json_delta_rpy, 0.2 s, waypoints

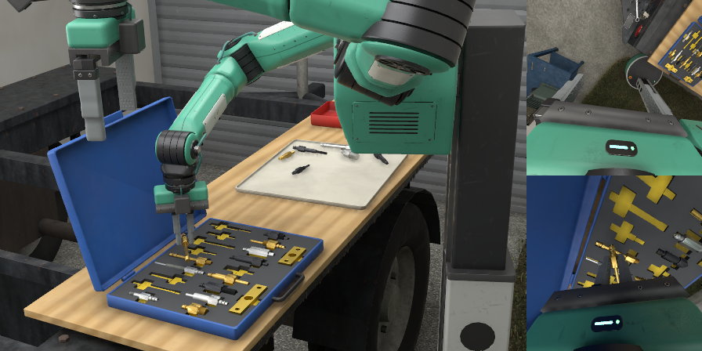R 486 -65 76, 0 -1 -100, -95 -30 0, 15. L 389 559 551, 0 0 -100, 0 -100 0, 110. Base. Camera 64 1437 827, 15 -92 -37, -99 -15 -4

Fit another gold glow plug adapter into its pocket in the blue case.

{"right": {"position": {"x": 10.5, "y": 20.8, "z": 0.0}, "rotation": {"roll": 0.0, "pitch": 0.1, "yaw": 9.1}, "grip": 0.00}, "left": {"position": {"x": 0.7, "y": 1.5, "z": -0.8}}, "base": {"forward": 0.0, "left": -0.1, "turn_left": 0.0}}
